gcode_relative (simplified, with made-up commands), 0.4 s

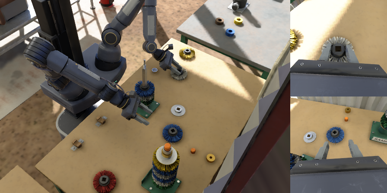R 549 -128 858, 73 31 -60, 39 -92 0, 55. L 460 305 759, 72 30 -62, 38 -92 0, 40. Base. Camera 971 -731 1894, -37 52 -77, 81 59 0

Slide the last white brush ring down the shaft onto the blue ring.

T2 G91 G1 X0.2 Y-0.3 Z10.0 A0.0 B0.0 C0.0 S25.4
